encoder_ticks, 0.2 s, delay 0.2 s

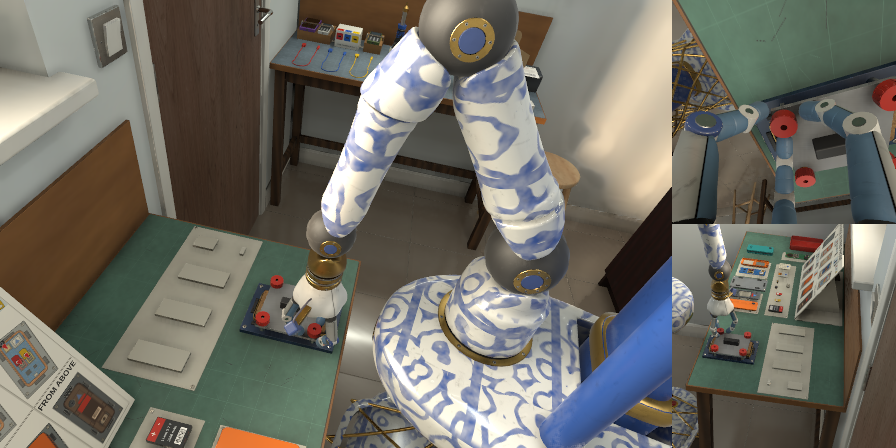R joints -12 26 2 142 -5 11 57, 336 67 46, 1 0 -100, 79 -61 1, 34, tips 0 -25 147, 22 13 147, -21 13 147. Torso joints 542. Base. Camera 213 526 737, 18 -72 -66, -93 -35 13
1912,2343,2070,3668,1987,2176,2692,34,0,-25,147,22,13,147,-21,13,147,542,0,0,2048

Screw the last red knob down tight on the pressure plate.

2039,2351,2206,3667,1721,2196,2385,34,0,-24,147,22,13,147,-21,13,147,542,0,0,2048
